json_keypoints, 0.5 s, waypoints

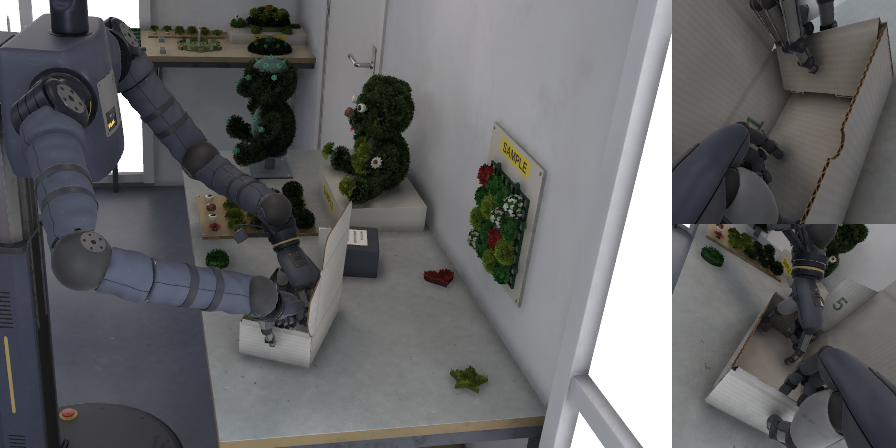R 483 -248 57, 6 18 -98, 30 93 19, 11, tips 16 30 123, 15 69 125, 7 44 70, -10 40 63, -21 40 57. L 513 -93 16, 0 0 -100, -65 76 0, 49, tips 15 -3 124, 14 -90 125, 6 -44 72, -10 -40 65, -21 -40 58. Base. Camera 543 -1702 1038, 2 89 -45, 100 1 7
{"right": {"points": [474.8, -269.5, 175.2, 477.9, -262.3, 54.4, 487.3, -233.2, 60.4], "thumb": [15.6, 30.4, 123.1], "index": [15.3, 69.3, 125.4], "middle": [6.5, 44.0, 70.0], "ring": [-9.5, 40.5, 62.8], "little": [-21.2, 39.6, 56.6]}, "left": {"points": [512.8, -92.8, 136.3, 491.0, -66.9, 16.1, 535.4, -119.4, 16.4], "thumb": [14.8, -3.1, 123.9], "index": [14.3, -89.7, 124.9], "middle": [6.3, -43.8, 72.3], "ring": [-9.7, -40.1, 64.8], "little": [-21.3, -39.5, 58.3]}, "base": [0.0, 0.0, 0.000]}

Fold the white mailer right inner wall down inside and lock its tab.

{"right": {"points": [478.2, -271.1, 173.0, 482.3, -258.7, 53.3, 488.5, -239.8, 57.2], "thumb": [15.6, 31.3, 123.1], "index": [16.2, 61.3, 124.2], "middle": [6.5, 43.6, 70.7], "ring": [-9.6, 40.6, 63.2], "little": [-21.0, 39.6, 56.5]}, "left": {"points": [515.7, -94.4, 134.1, 494.4, -69.2, 14.0, 537.6, -120.4, 14.3], "thumb": [14.6, -4.4, 124.3], "index": [15.1, -88.9, 126.0], "middle": [6.4, -43.8, 72.5], "ring": [-9.8, -40.0, 64.0], "little": [-20.6, -39.6, 57.6]}}
